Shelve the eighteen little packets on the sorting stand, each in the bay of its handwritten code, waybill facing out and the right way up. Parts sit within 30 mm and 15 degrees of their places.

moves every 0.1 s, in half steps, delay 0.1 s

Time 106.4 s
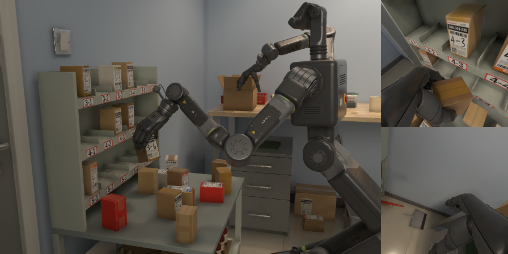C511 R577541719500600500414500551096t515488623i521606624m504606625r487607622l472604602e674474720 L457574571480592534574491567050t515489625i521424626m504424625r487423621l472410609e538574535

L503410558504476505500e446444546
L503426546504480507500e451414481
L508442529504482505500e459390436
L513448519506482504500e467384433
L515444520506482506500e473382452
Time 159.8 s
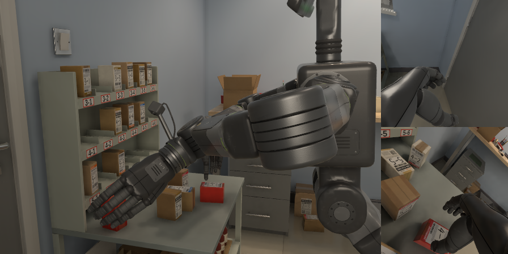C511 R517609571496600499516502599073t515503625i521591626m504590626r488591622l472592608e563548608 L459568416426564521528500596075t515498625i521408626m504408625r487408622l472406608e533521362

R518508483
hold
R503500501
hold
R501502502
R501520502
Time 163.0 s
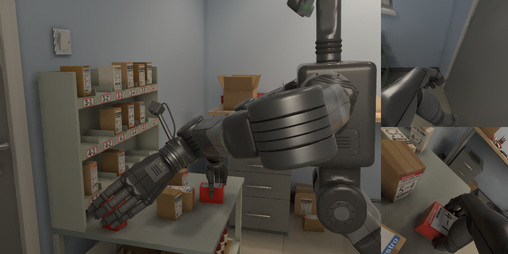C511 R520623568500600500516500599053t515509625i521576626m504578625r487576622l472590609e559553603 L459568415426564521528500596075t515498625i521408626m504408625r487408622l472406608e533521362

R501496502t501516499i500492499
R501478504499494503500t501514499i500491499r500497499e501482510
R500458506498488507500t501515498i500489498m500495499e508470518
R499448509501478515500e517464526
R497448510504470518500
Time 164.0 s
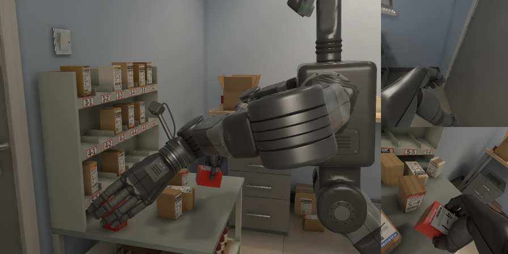C511 R517607570479598503482493598049t516512624i521576625m504576625r487575621l472590609e565543611 L459568416426564521528500596075t515498625i521408626m504408625r487408622l472406608e533521362

R479468488515466520500e497482503
R477472482517466519500e489484499
R475472481517466519500
R471476478517468519500
R469478477518468521500
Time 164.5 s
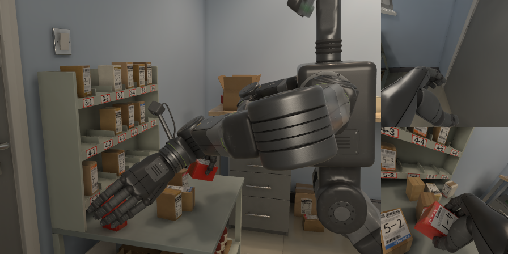C511 R511599566461592507457475587049t516512624i521575625m504576625r487575621l472590609e565539612 L459568415426564521528500596075t515498625i521408626m504408625r487408622l472406608e533521362

R468480475520468521500
R466480476520468521500e480490490
R464482476519470519500e484494491
R464484476521470518500e496508495
R463484479522470520500
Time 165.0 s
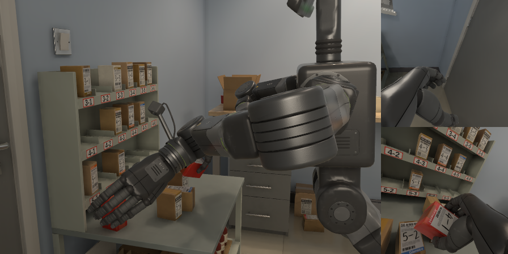C511 R501594560444582509442453567049t516512624i521575625m504576625r487575621l472590609e561537610 L459568415426564521528500596075t515498625i521408626m504408625r487408622l472406608e533521362

R464486483524470519500e504512501
R463486485524472519500e505510502
R462488488524472519500
R459488493524472519500
R460490495525472519500e505498502
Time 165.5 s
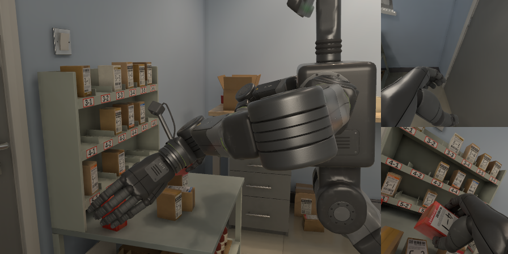C511 R491591556429570509438432539049t516512624i521575625m504576625r487575621l472590609e561540609 L459568416426564521528500596075t515498625i521408626m504408625r487408622l472406608e533521362

R461492497526474521500e510508503
R461494498528474520500e507506502
R460492499527476518500e508508504
R460492499529476517500e505506502
R460492499529476517500e497500499
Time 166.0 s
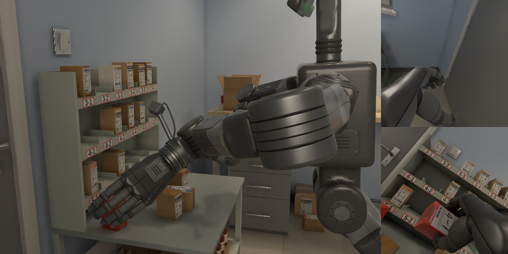C511 R480589555417556507445417507049t516512624i521575625m504575625r487575621l472590609e562540610 L459568416426564521528500596075t515498625i521408626m504408625r487408622l472406608e533521362

R461488498530476519500
R461486497530478519500e494500496
R461488497531480517500e497504497
R463486496533480516500e490496495
R462484494533480516500
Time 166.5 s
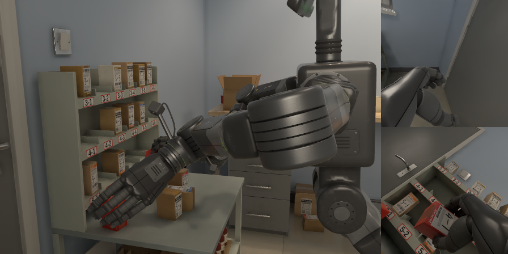C511 R469586554409541503460412474049t516512624i521575625m504575625r487575621l472590609e561541609 L459568416426564521528500596075t515498625i521408626m504408625r487408622l472406608e533521362

R463480490532482514500
R463478485534484514500e482488489
R464476483537486515500e487492492
R466474482537486515500
R467472478538488512500
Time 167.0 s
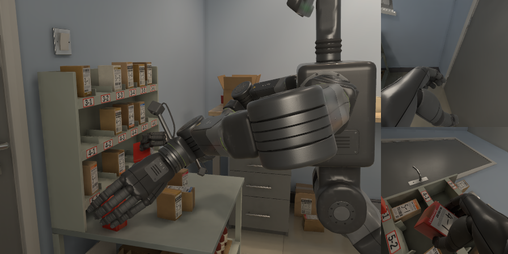C511 R459581550404528500476421444049t516512624i521575625m504575625r487575621l472590609e557538607 L459568416426564521528500596075t515498625i521408626m504408625r487408622l472406608e533521362

R468468473538490512500
R469468471538492512500
R470466468541492514500
R471464464540494512500
R472462461540496512500e471464478
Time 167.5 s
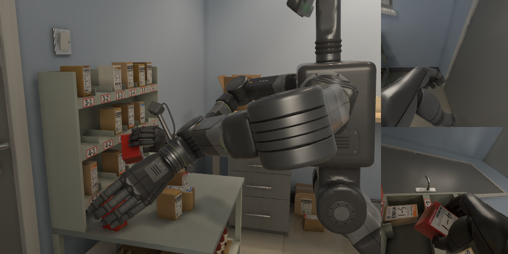C511 R451573543402518500490443419049t516512624i521575625m504575625r487575621l472590609e551532603 L459568415426564521528500596075t515498625i521408626m504408625r487408622l472406608e533521362

R472460457540498512500e471460476
R474460454540500512500e469458472
R474460450539504510500
R476456447539506508500
R475454445539510508500
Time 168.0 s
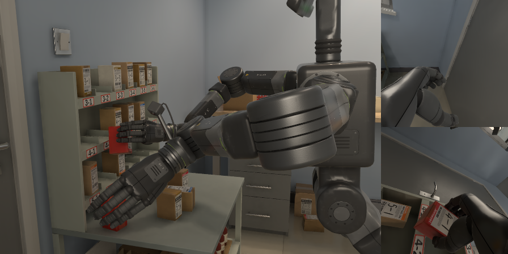C511 R443564531400508505493473404049t516512624i521575625m504575625r487575621l472590609e543523597 L459568415426564521528500596075t515498625i521408626m504408625r487408622l472406608e533521362

R476456447537514509500
R478464455532514506500
R482470466525512504500e476468460
R490482482513508502500
hold
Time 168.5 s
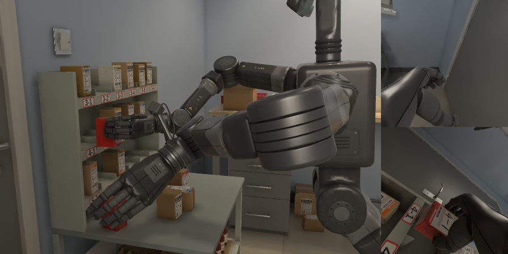C511 R437555520401501516484499401049t516512624i521575625m504575625r487575621l472590609e535512586 L459568415426564521528500596075t515498625i521408626m504408625r487408622l472406608e533521362

hold
hold
hold
Rt499515498i499491499r501499500
hold
R503496501
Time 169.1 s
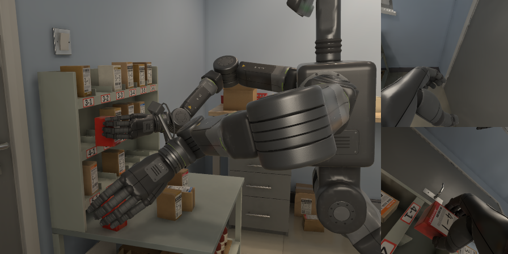C511 R437555520401501517483500401049t516512624i521576625m504576625r488575621l472590609e535512585 L459568415426564521528500596075t515498625i521408626m504408625r487408622l472406608e533521362

hold
hold
R477498506503506501500
R451498512504510501500
R436500516504510501500
R437500519e481518470
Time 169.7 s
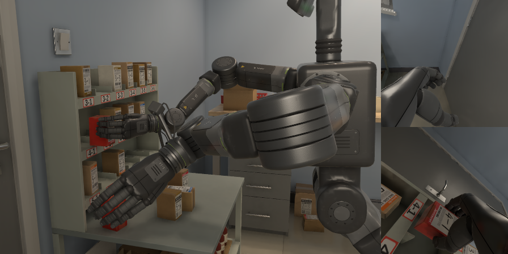C511 R430554522402500521479502402049t516512624i520576625m504576625r488575621l472590609e533513582 L459568415426564521528500596075t515498625i521408626m504408625r487408622l472406608e533521362

R443498519
R451498519
R460502514
R470504512
R484508508e496530495
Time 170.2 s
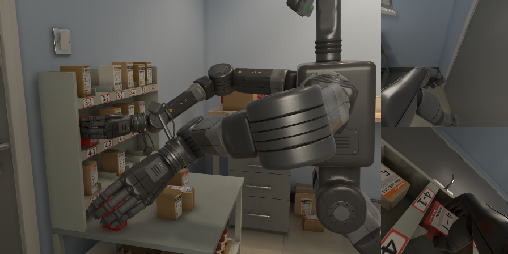C511 R417555525403500522478502403049t516512624i520576625m504576625r488575621l472590609e529519577 L459568416426564521528500596075t515498625i521408626m504408625r487408622l472406608e533521362

R495510504e500528500
R501506502e501520502
hold
hold
hold
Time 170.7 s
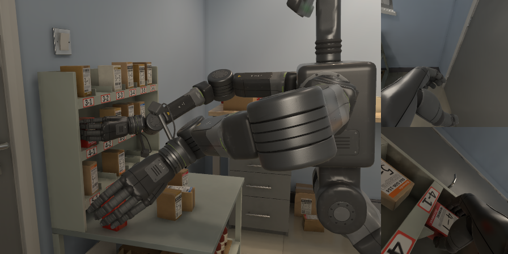C511 R415557526403499522478502403049t514512624i520576625m504576625r488576621l472590609e529524576 L459568415426564521528500596075t515498625i521408626m504408625r487408622l472406608e533521362

Rt502515499m501495499r499499500
Rt501508499i500495499m500498499r500499500
R501498502t500500499i500499500m499500500r501500500
Rt500499500i500501500m500501500r501501500l500501500
Rt500499500i500502500m500502500r500502500l500502499
R503496501t500499500i500502500m500503500r500503500l500503499
Rt500498500i500503500m500503500r500503500l500504499
R503494501t501493500i500510500m500509500r500511500l500507497
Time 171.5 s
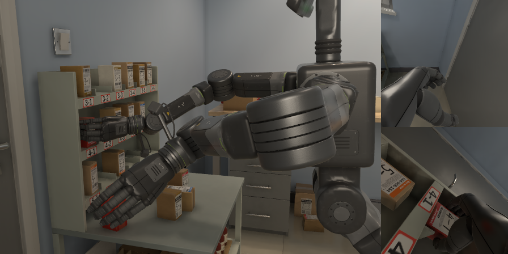C511 R415557526403500522478502403054t514510624i520578625m504578625r488578621l473590609e529524576 L459568416426564521528500596075t515498625i521408626m504408625r487408622l472406608e533521362

Rt501492500i501512500m500511500r499512500l500508497
R513496500t501495500
R530500494498500501500m500505500l499503499
R545502491496500501500r500502500l500499500
R554502490494500502500l500497501
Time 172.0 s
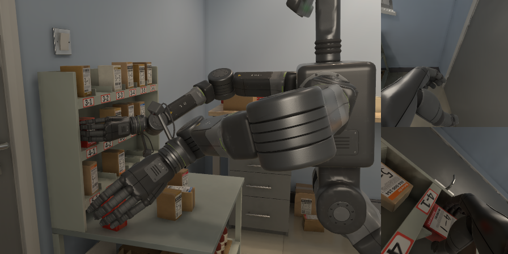C511 R418557525403500522478501403073t515503624i521590625m504590625r487590622l472599605e530523578 L459568415426564521528500596075t515498625i521408626m504408625r487408622l472406608e533521362

R556504491487500505500l500497501e515500526
R555508494477502508500l500498501
R542512500467506509500
R524510509463508509500l500498501
R512508517461510509500l500498501
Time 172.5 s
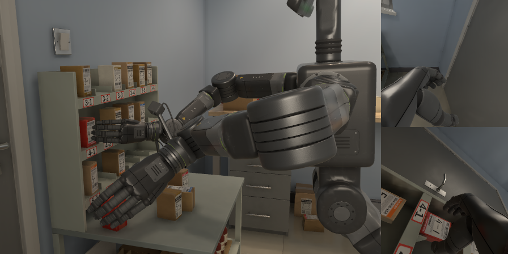C511 R430559524403499525476483405073t515502624i521590625m504590625r487591622l472595607e533526584 L459568415426564521528500596075t515498625i521408626m504408625r487408622l472406608e533521362

R513508521462512511500l500497501e507546502
R520508523462512511500l500499501
R526506525463512510500
R530506526463512510500
R532508527463512510500
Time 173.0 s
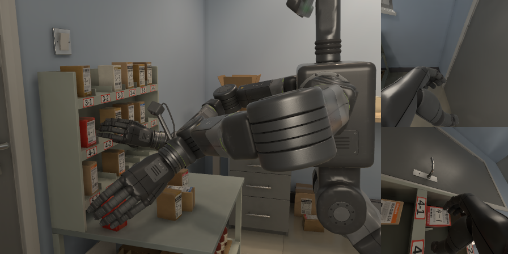C511 R434562529406501534470451418073t515502624i521590625m504591625r487591622l472593608e536538586 L459568415426564521528500596075t515498625i521408626m504408625r487408622l472406608e533521362

R534508526462514511500
R536508526462514511500e515538501
R539510527462514511500e515536499
R539508527463512510500
R541510526463512510500
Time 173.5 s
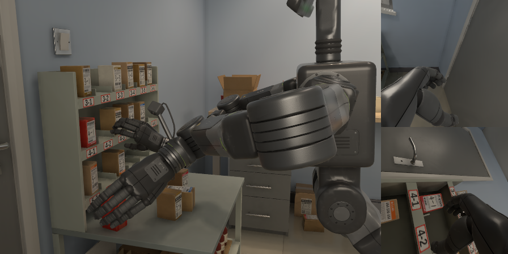C511 R443565536410506543467425443073t515502624i521590625m504591625r487591622l472593608e540548587 L459568415426564521528500596075t515498625i521408626m504408625r487408622l472406608e533521362

R541510528462514511500
R541512528462514511500
R539510527463514510500e516532497
R541510526463514510500e515528495
R541510526462514511500e515530495
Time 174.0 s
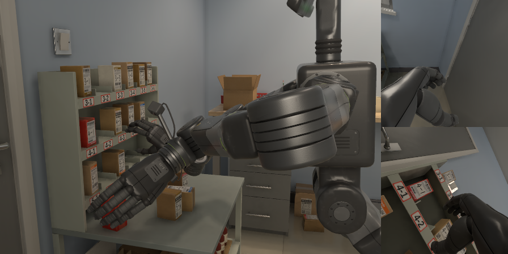C511 R453568543415514550470408474073t515502624i521590625m504591625r487591622l472593608e545558587 L459568415426564521528500596075t515498625i521408626m504408625r487408622l472406608e533521362

R541510526462514513500
R539512529463514510500
R539512527463514510500
R539512527463514510500
R539514527462514513500
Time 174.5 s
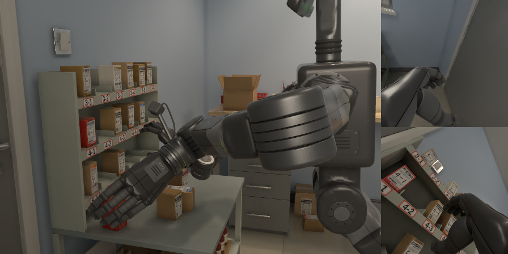C511 R463572549419523554478403508073t515502624i521590625m504591625r487591622l472593608e550566586 L459568415426564521528500596075t515498625i521408626m504408625r487408622l472406608e533521362

R539514527462514513500e533546486
R536514526463516510500e543560479
R536516526463516510500e550564472
R536516526464516512500e548560469
R536516526464514512500e550558466
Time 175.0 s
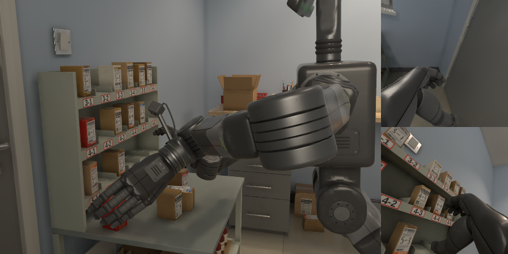C511 R472576556423533555490409541073t515502624i521590625m504591625r487591622l472593608e559578582 L459568415426564521528500596075t515498625i521408626m504408625r487408622l472406608e533521362

R534516524464514512500e550556460
R534516524464516512500e550554453
R534516524464516512500e548548450
R532520525464516512500e546544450
R530518526464516512500e534532459
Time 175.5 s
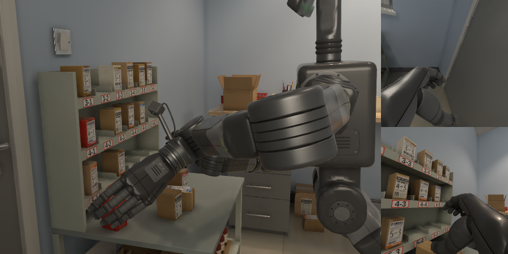C511 R480581562426542552506427568073t515502624i521590625m504591625r487591622l472593608e571592572 L459568415426564521528500596075t515498625i521408626m504408625r487408622l472406608e533521362

R531520523463516510500e534528457
R531520523463516510500e532524457
R531520523464516512500e528520463
R529520524464516512500
R527520523464516512500
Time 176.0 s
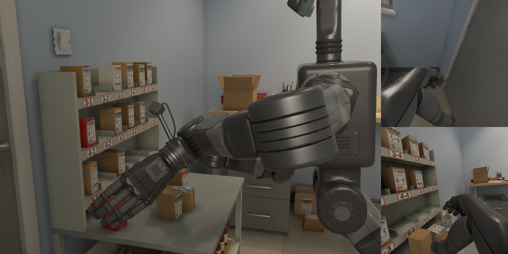C511 R488586567428551547523453585073t515502624i521590625m504591625r487591622l472593608e580599562 L459568415426564521528500596075t515498625i521408626m504408625r487408622l472406608e533521362

R527522523466518512500
R529522522465518510500
R529522522465516510500
R528518520466516512500
R525518519468516511500e514506485
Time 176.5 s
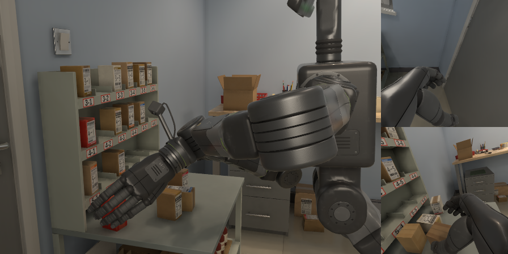C511 R495592572429557541539483591073t515502624i521590625m504591625r487591622l472593608e585601556 L459568415426564521528500596075t515498625i521408626m504408625r487408622l472406608e533521362

R520514514473514507500e509502489
R515510512482510504500e506502492
hold
hold
hold
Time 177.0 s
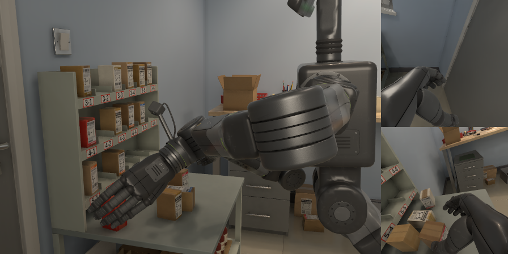C511 R499595574430560538547500588073t515502624i521590625m504591625r487591622l472593608e587602553 L459568415426564521528500596075t515498625i521408626m504408625r487408622l472406608e533521362

hold
hold
R499500503
R499500503498500501500
R499500503
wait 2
R490526508
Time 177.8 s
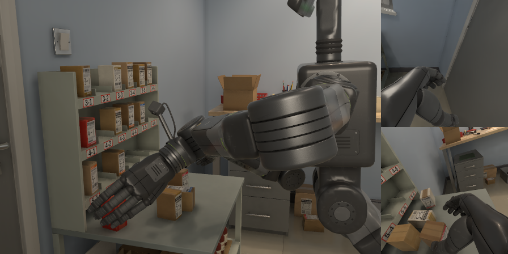C511 R498595574430560537547500588073t515502624i521590625m504591625r487591622l472593608e587602553 L459568415426564521528500596075t515498625i521408626m504408625r487408622l472406608e533521362

R477552514
R469572519
R467574520e498498505
R470570517e494498506
R475558515
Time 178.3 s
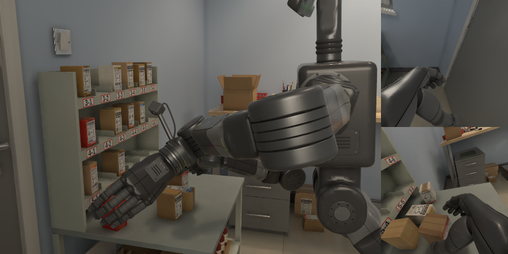C511 R494606577430560537547500588073t515502624i521590625m504591625r487591622l472593608e587602553 L459568415426564521528500596075t515498625i521408626m504408625r487408622l472406608e533521362

R480546511
R488530508
R493516504
hold
R501500502
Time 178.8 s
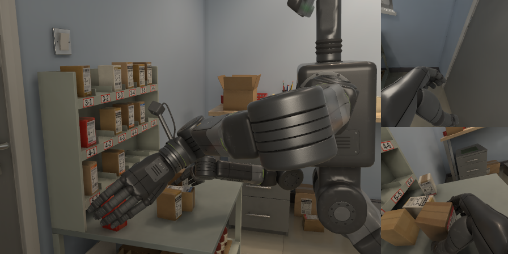C511 R488618580430560537547500588073t515502624i521590625m504591625r487591622l472593608e586602554 L459568415426564521528500596075t515498625i521408626m504408625r487408622l472406608e533521362

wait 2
Rt500507500i500495500m500495500r500495500l500492501
hold
Rt500507500m500495500r500495500l500493501
Rt500506500i500495500m500495500r500495500l500495500
Rt500505500i500495500m500495500r500495500l500495500
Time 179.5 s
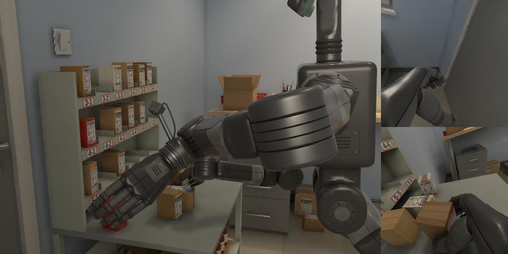C511 R488618580430560537547500588062t515509624i521586625m504586625r488587622l472585609e586602554 L459568415426564521528500596075t515498625i521408626m504408625r487408622l472406608e533521362

Rt500505500i500495500m500495500r500495500l500495500
Rt500504500i500495500m500495500r500495500l500495500
Rt500499500i500495500m500495500r500495500l500495500
Ri500495500m500499500r500495500l500495500
Rt500504500i500499500r500495500l501500500
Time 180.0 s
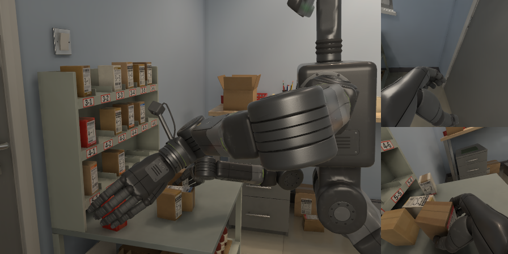C511 R488618580430560537547500588051t515513624i521579626m504579625r488579622l472577609e586602554 L459568415426564521528500596075t515498625i521408626m504408625r487408622l472406608e533521362

Rt501512500i500499500m500499500r500497500l500501500
Rt501518498i500496499m500497499r500499500
R501486502i500495499r500498500
R499464503t500516498i500492499m500495499r500497499l500499500
R491436505501496502500i500491499
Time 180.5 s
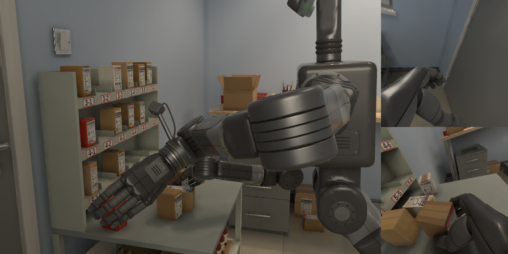C511 R488618580430561537547500588048t516516624i521579625m504579625r487578622l472576609e586602554 L459568415426564521528500596075t515498625i521408626m504408625r487408622l472406608e533521362

R484414508501494502500t499514498e474490517
R473400514501492502500t499515498e462484524
R465396516499490503500e451480523
R450408521499488503500e444476521
R434424529501486502500e436472524
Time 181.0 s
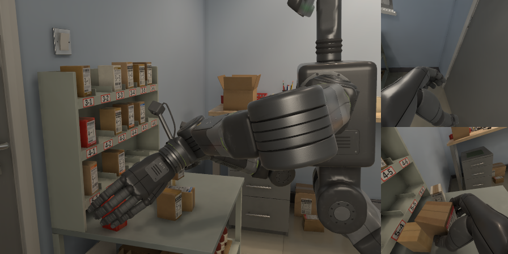C511 R483598582427560533542501591048t515515624i521578625m503578625r487578621l472575609e578599557 L459568415426564521528500596075t515498625i521408626m504408625r487408622l472406608e533521362

R418454532502486499500e435462539
R410486535502486499500e440452559
R416508533500488500500e451452559
R432518530499490498500
R458514519499492498500
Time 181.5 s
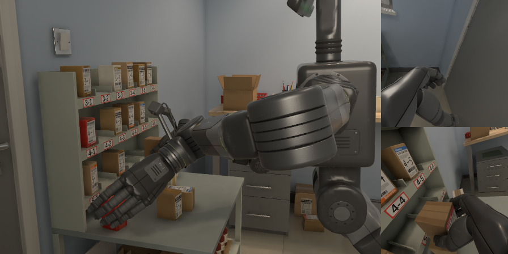C511 R463588589424560525531500595048t515515624i521578625m503578625r487578621l472575609e563589568 L459568415426564521528500596075t515498625i521408626m504408625r487408622l472406608e533521362

R482506508
hold
hold
hold
hold
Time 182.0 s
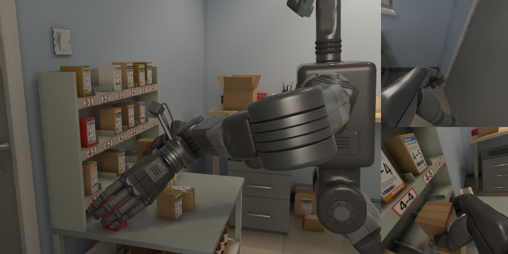C511 R457590591423560522528500596048t515515624i521578625m503578625r487578621l472575609e560587569 L459568415426564521528500596075t515498625i521408626m504408625r487408622l472406608e533521362

hold
R504498499
hold
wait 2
R478498510
R451500519499498503500
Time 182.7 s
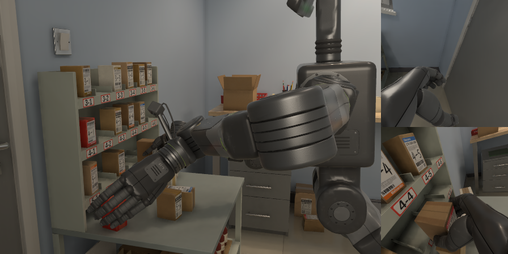C511 R457591591423560522528500596048t515515624i521578625m503578625r487578621l472575609e561587569 L459568415426564521528500596075t515498625i521408626m504408625r487408622l472406608e533521362

R434500523
R432502523
R439498519e449458494
R447498518
R459498516
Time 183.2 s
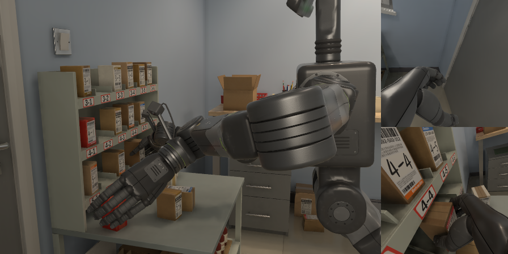C511 R442592595423560521527501596048t515515624i521578625m503578625r487578621l472575609e550579567 L459568415426564521528500596075t515498625i521408626m504408625r487408622l472406608e533521362

R468502511
R482506508
R492510503
R499506503
R503502501
